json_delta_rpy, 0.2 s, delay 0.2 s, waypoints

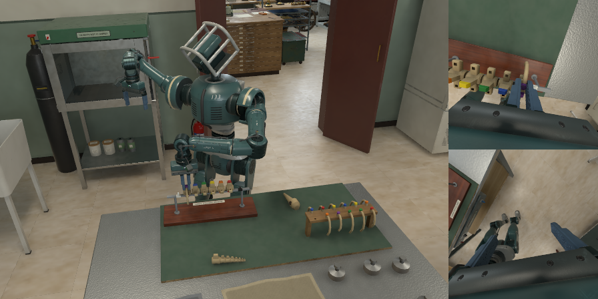R 289 -300 415, 0 0 -100, 0 -100 0, 110. L 489 127 190, 5 3 -100, 63 -78 0, 11. Base. Camera 1482 947 1079, -74 -46 -49, -51 86 -3

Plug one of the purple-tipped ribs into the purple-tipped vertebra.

{"right": {"position": {"x": -0.2, "y": 0.2, "z": 0.3}}, "left": {"position": {"x": -1.1, "y": -0.5, "z": -7.7}, "grip": 0.00}, "base": {"forward": 0.5, "left": 0.1, "turn_left": 0.0}}
